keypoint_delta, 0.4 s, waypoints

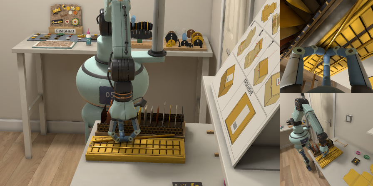R -53 665 1407, 0 100 -1, 20 -1 -98, 4, tips 0 -13 133, 7 5 133, -7 5 133. Base. Camera 689, 0 33 94, 100 -1 0

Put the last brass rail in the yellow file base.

R500485500501501496499501505t500506496i493495494m508495494
